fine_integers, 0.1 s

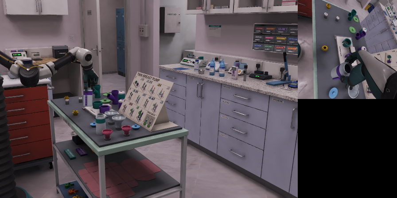R 457 -521 202, -19 -13 -97, 84 48 -23, 44, tips 16 17 124, 24 76 125, 6 75 125, -10 43 56, -22 41 51. Base. Camera -656 -1921 613, 74 62 -26, 64 -77 0
45747,-52084,20163,-15133,-26130,3190,4356,1628,1666,12431,2367,7573,12521,586,7472,12522,-996,4288,5562,-2179,4140,5081,0,0,0

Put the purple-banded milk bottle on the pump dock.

47988,-52348,19657,-17485,-24839,2811,2858,1882,4626,11639,2187,6037,12211,584,6071,12116,-1018,4231,5599,-2123,4099,5177,5,2,-1
